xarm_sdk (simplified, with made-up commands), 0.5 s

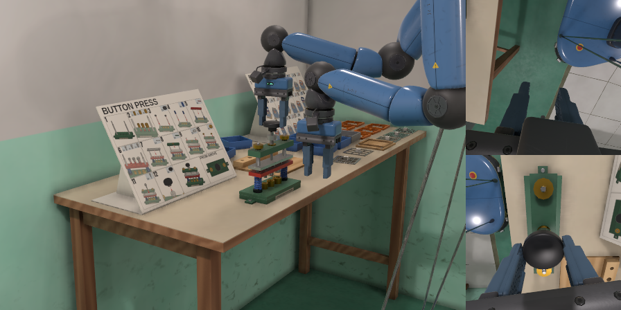R 533 -2 207, 1 0 -100, 99 15 1, 50. L 325 145 132, 0 0 -100, -100 -7 0, 37. Base. Camera -223 1343 502, 53 -81 -25, -83 -55 0
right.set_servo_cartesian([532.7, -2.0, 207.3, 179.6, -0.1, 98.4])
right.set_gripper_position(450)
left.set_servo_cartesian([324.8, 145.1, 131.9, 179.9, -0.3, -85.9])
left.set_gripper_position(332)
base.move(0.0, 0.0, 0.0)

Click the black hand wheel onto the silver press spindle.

right.set_servo_cartesian([531.8, 0.2, 195.4, 179.6, -0.1, 98.4])
right.set_gripper_position(371)
left.set_servo_cartesian([324.7, 145.2, 131.8, 179.9, -0.3, -86.0])
base.move(0.2, 0.1, 0.0)
